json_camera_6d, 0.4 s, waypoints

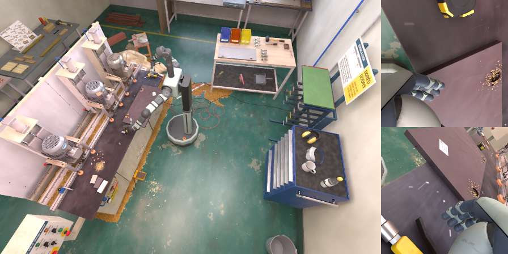R -515 -747 2445, 2 50 87, -29 83 -47, 70, tips 12 -2 104, 18 81 105, 3 80 105, -10 81 103. L -667 -71 1990, -29 -80 52, -3 -54 -84, 81, tips 13 11 103, 18 -89 104, 3 -90 106, -10 -90 102. Base. Camera 1803, -2 -50 -87
{"right": {"position": [-0.515, -0.747, 2.445], "rotation": [0.956, 0.241, -0.165, -0.291, 0.832, -0.472], "gripper": 0.070, "thumb": [0.012, -0.002, 0.104], "index": [0.018, 0.081, 0.105], "middle": [0.003, 0.080, 0.105], "ring": [-0.010, 0.081, 0.103]}, "left": {"position": [-0.667, -0.071, 1.990], "rotation": [-0.956, 0.262, -0.129, -0.034, -0.539, -0.842], "gripper": 0.081, "thumb": [0.013, 0.011, 0.103], "index": [0.018, -0.089, 0.104], "middle": [0.003, -0.090, 0.106], "ring": [-0.010, -0.090, 0.102]}, "base": [0.000, 0.000, 0.000]}

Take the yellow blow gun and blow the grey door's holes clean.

{"right": {"position": [-0.513, -0.722, 2.489], "rotation": [0.943, 0.275, -0.189, -0.332, 0.818, -0.469], "gripper": 0.070, "thumb": [0.012, -0.003, 0.104], "index": [0.018, 0.081, 0.105], "middle": [0.003, 0.081, 0.105], "ring": [-0.010, 0.082, 0.103]}, "left": {"position": [-0.667, -0.071, 1.990], "rotation": [-0.956, 0.262, -0.129, -0.034, -0.539, -0.842], "gripper": 0.081, "thumb": [0.012, 0.010, 0.104], "index": [0.018, -0.089, 0.105], "middle": [0.004, -0.090, 0.106], "ring": [-0.010, -0.090, 0.103]}, "base": [0.000, 0.000, 0.000]}
